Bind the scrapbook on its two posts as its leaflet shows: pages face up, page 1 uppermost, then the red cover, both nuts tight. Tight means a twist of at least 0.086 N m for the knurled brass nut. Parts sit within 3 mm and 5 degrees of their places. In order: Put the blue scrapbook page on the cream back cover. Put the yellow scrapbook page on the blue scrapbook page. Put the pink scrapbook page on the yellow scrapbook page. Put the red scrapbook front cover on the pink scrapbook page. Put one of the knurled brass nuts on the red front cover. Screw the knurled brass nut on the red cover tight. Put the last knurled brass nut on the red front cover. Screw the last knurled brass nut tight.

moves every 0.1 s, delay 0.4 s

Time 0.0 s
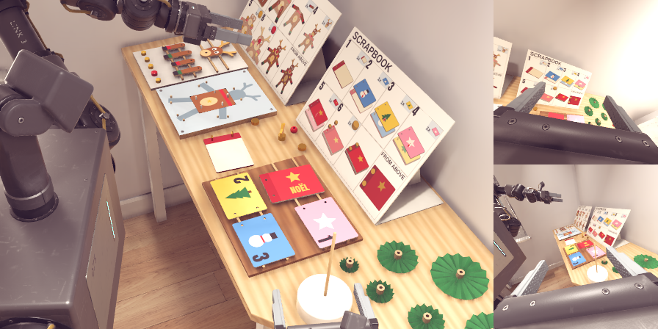C543 R530694388492519598600497509110e503721284 L502671533595529508516474405110e376630525

hold
B500500505
B500500517
B500500534
R500500502 L498500502 B500500550
B500500562
B500500568
B500500569
B500500566
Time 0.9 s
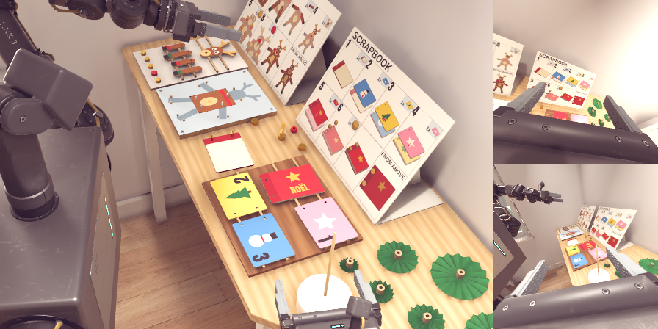C543 R531694402481519596598497520110e513721293 L487671542594529519527474407110e365631522

B500500558
B500500546
B500500531
R500500499 L501500499 B500500514
R501500498 L502500499
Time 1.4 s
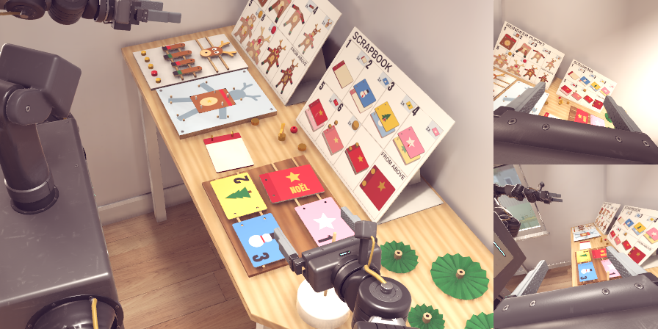C543 R529694428460519590591497541110e538721320 L455671555587529539546474415110e339631506

R501500498
hold
L500500500
hold
hold
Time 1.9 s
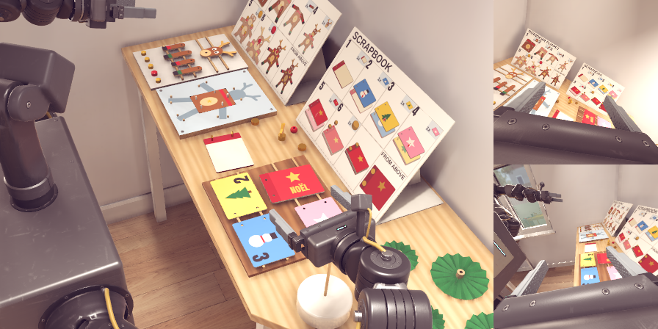C543 R528694434455519587589497546110e543721327 L447671557585529544551474418110e333631502

L502502505497499499500e498507509
L504505512493498497500e497516520
L507511522487497495500e499524534
L511518530482495494500e502530544
L516524536476494492500e510531549
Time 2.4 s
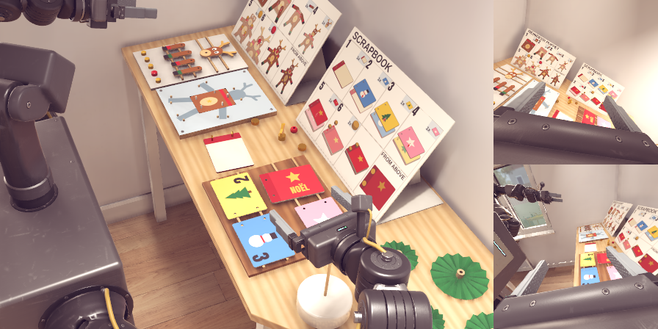C543 R527694434455519588589497546110e542721327 L448671558585529544551473419110e333632504

L520529537473493492500e518525546
L523535534471493493500e523520543
L525539529470493493500e526520541
L526541521471493494500e526524539
L528544515471494495500e527527537
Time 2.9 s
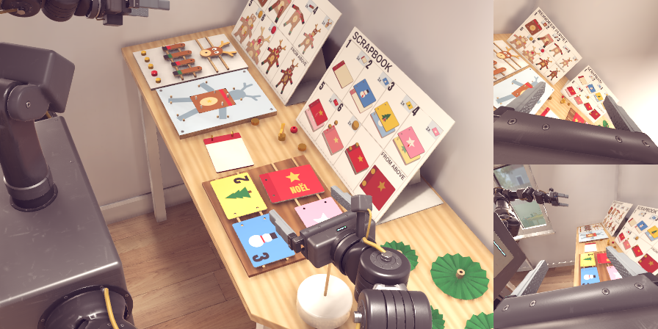C543 R527694434456519588589497546110e542721327 L456683576585535539552436444110e337646526

L530546507471495497500e528530535
L531546500472496498500
L531545492473496499500
L531544487474497500500
L531543480474498501500
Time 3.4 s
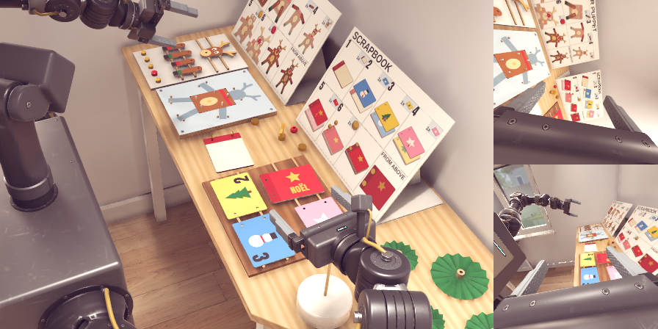C543 R527694434456519588589497546110e542721327 L469704584585545527549414487110e351659546

L531540475475499502500
L530537470477499503500
L528536466478500503500
L527533462478501504500
L526530458479502504500
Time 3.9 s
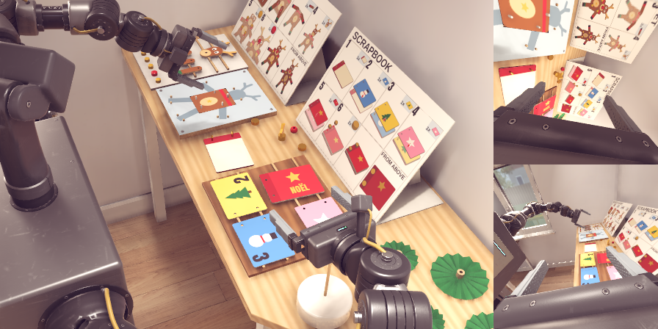C543 R527694434455519588589497546110e542721327 L488729575584554505550420535110e366684560

L524527455480502505500
L523525453481503506500
L522520452483504506500
L521517449485505507500
L519512448488506508500
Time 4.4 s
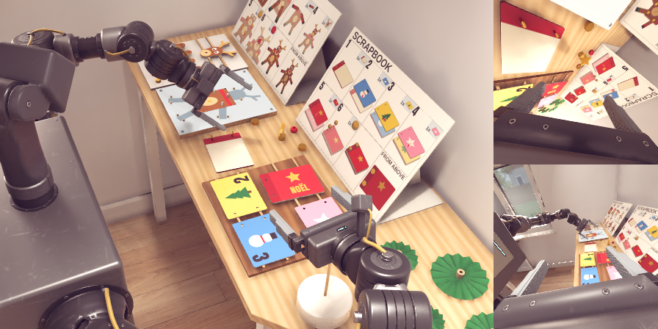C543 R527694434455519588589497546110e542721327 L500745555580558483555441559110e383709563

L517509446489508508500
L515506445491509508500
L513505444493509510500
L510503445496510511500
L507503444498511512500
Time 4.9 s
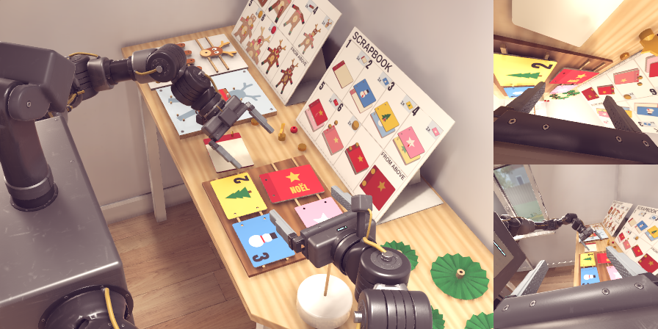C543 R527694434455519588589497546110e542721327 L512753525567560457569468565110e403722561

L503502444501511513500e551490491
L498502446504511514500e551476493
L494502452506511514500e551467492
L492502460508510514500e548467489
L492501473508507511500e538471489
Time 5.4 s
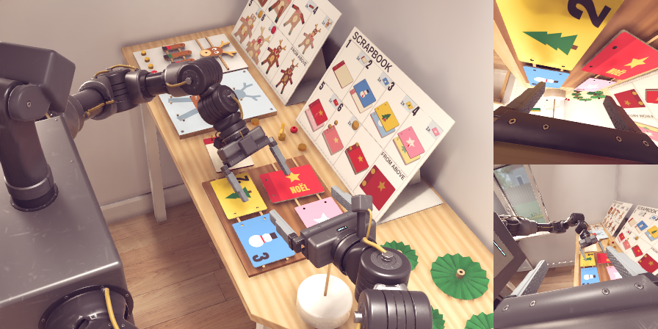C543 R527694434455519588589497546110e542721327 L516755498547569445584486553110e429724556

L494501483506505508500e526475492
L496501493
L498500498501501501500
hold
hold
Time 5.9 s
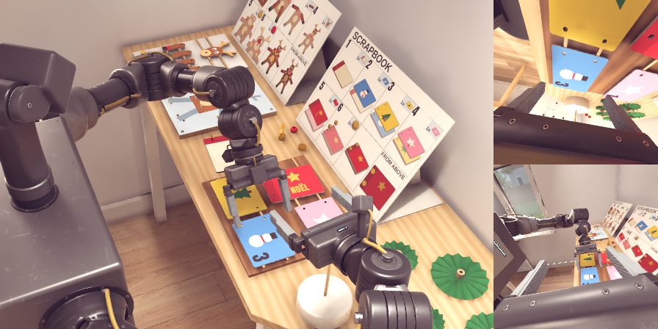C543 R528694434455519588589497546110e542721327 L513756479521584450592500539110e450709551

L501504498
L501510496e501501499
L502517493e501501499
L504520491e502507497
L503520492e502511496
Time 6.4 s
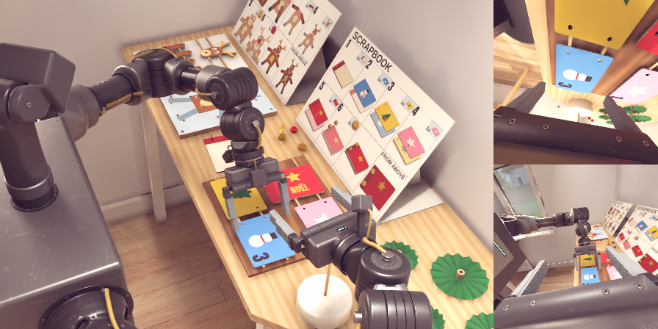C543 R527694434455519588589497546110e542721327 L512757479521584450592500538110e451708550

L502516495
L501510498
L500506499
hold
L500501500
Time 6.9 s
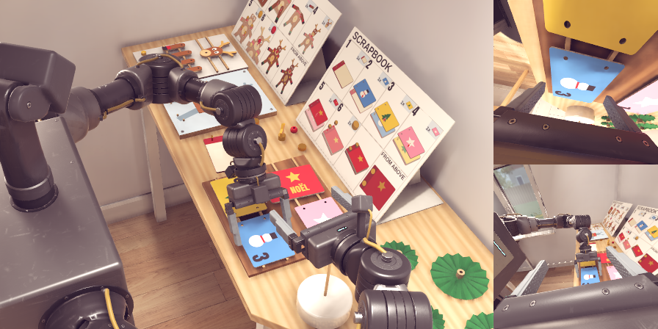C543 R528694434455519588589497546110e542721327 L514766475521584450592500538110e453712549

L500500500499500500485
hold
hold
hold
hold
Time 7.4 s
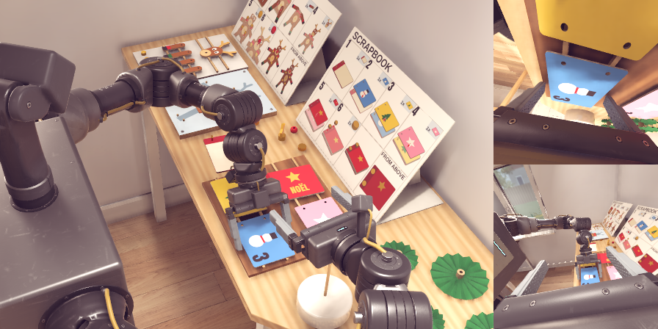C543 R527694434455519588589497546110e542721327 L514768475521584449592500538110e453713548

hold
L499496502
L498491505
L496486515500501500500
L493484526
L489488539500501500500
L486493548499502499500
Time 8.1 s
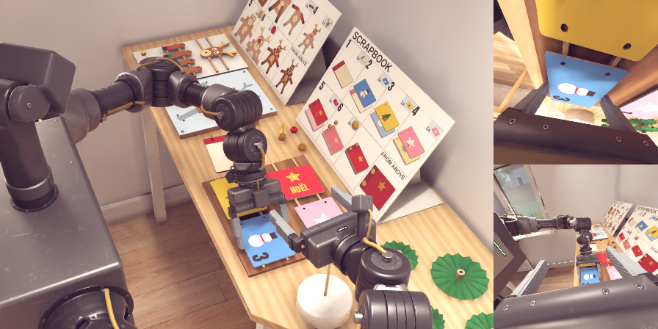C543 R527694434455519588589497546110e542721327 L513766476521584449592500538097e452712549

L485497553
L485499553499502500500
L485500553e472482514
L486500553500501500500e475479512
L486499553500501500500e480483509
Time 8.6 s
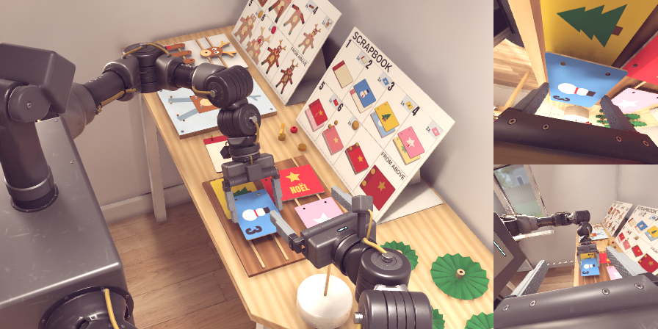C543 R527694434455519588589497546110e542721327 L508761494520583448593500536097e438706558

L485500553500502500500e483484506
L485501553500502500500e488482505
L486501551e492481503
L487503547499501500500e497483500
L489505540e503486501
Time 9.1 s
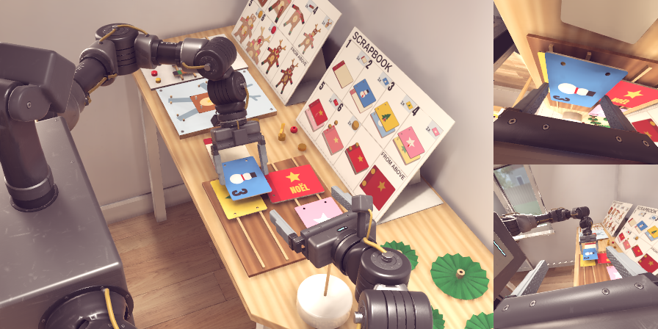C543 R527694434455519588589497546110e542721327 L501761523519582447594500533097e425698563

L492506529500501500500e505493499
L496505517e505496499
L498504507e503500500
Le501500501
hold
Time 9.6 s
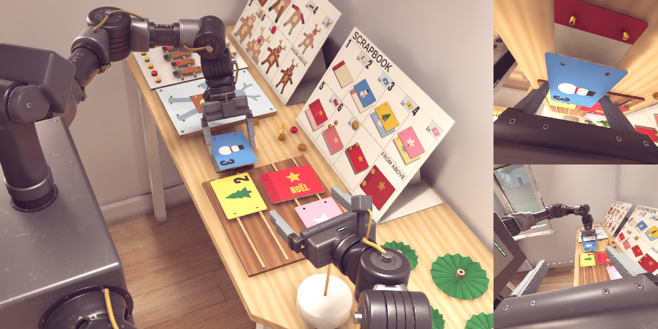C543 R527694434455519588589497546110e542721327 L494762547518581445595500531097e424690564

hold
L499500502
L499501504
L498502505
L498502504500501500500
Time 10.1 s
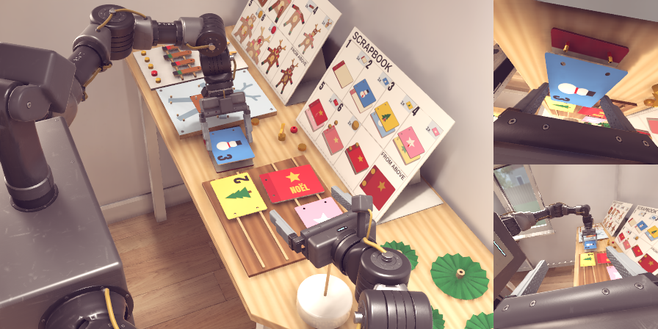C543 R527694434455519588589497546110e542721327 L493764550517582445595500531097e425690564

L498503503e502498500
L500505501e501497499
L501507500
L501508500
L499506499
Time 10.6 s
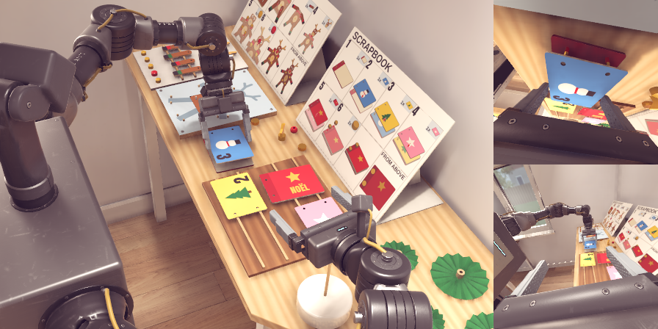C543 R527694434455519588589497546110e542721327 L492765552517582445595500530097e426689564

L498504499
L499502501
L500502502
L501504501
L501506499
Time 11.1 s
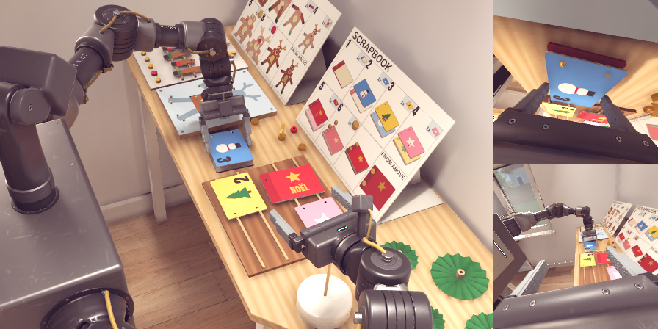C543 R527694434455519588589497546110e543721328 L492768552517582445595500530097e426690564

L500504499500500500497
hold
hold
hold
hold
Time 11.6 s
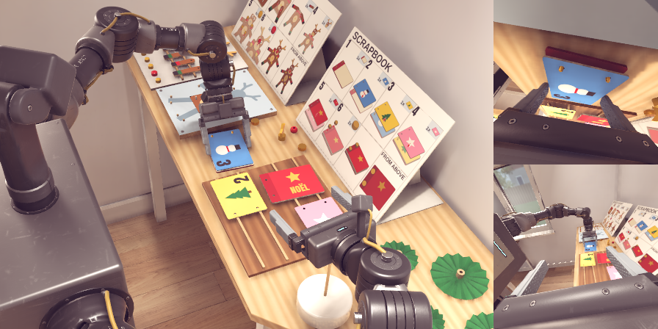C543 R527694434455519588589497546110e543721328 L492770552517582445595500530097e426691563

L500500500500500500513
hold
hold
hold
hold
hold
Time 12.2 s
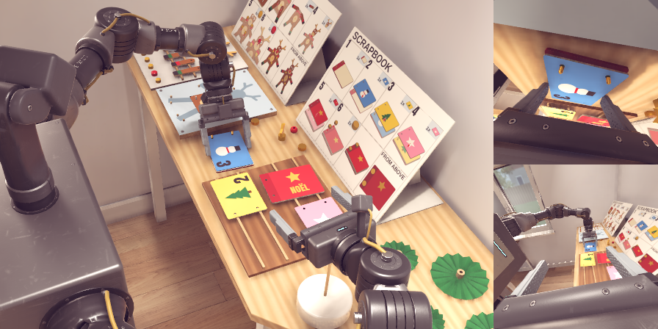C543 R527694434455519588589497546110e543721328 L492770552517582445595500530110e426691563

L500497499500501499500
L500494498501503497500
L501491496502509494500
L501489493503515489500
L502488488504523484500
L502487486505529479500
L503487484506533476500
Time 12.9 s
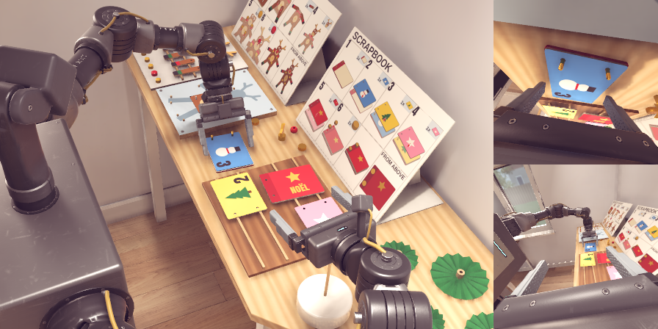C543 R527694434455519588589497546110e543721328 L492768552517582445597495524110e425690564

L502490482507534475500
L502492481508535474500
L503494480508535474500
L503496480508535474500
L503498479507535474500e498494500
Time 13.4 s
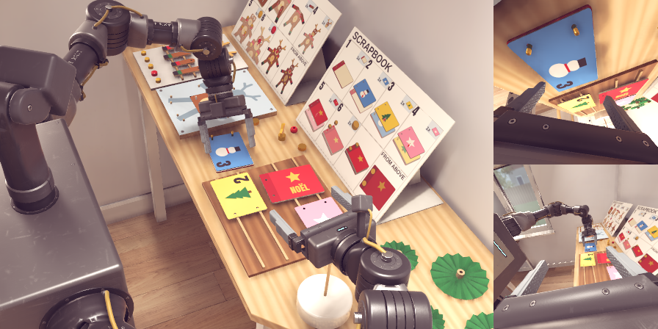C543 R527694434455519588589497546110e543721328 L494762543519580444583456465110e422686565

L503499480507535474500
L503498479508535474500
L502498479508534474500
L503498479508534473500
L503498479508534473500
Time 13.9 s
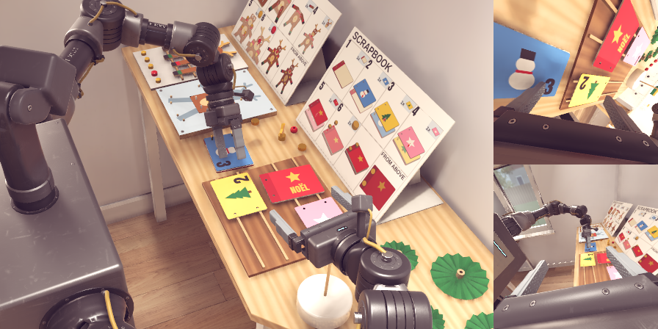C543 R527694434455519587589497546110e543721328 L495760533521579443524439424110e420684565

L503498479508534474500
L503498479509534473500
L503498480509533474500e504493499
L502498483507529477500
L502499485506524480500
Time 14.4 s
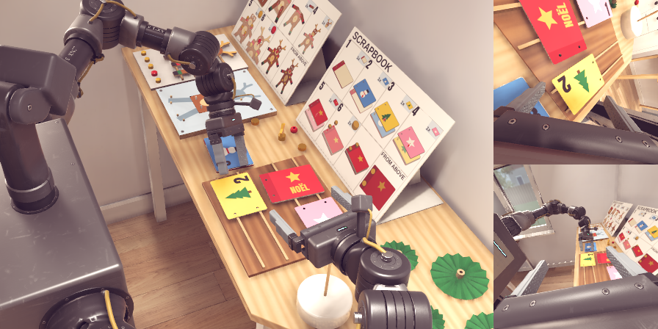C543 R527694434455519587589497546110e543721328 L497759522522578441447459426110e420683565

L502500489504517486500
L501499493503511491500
L500499497502506496500
hold
L500500500
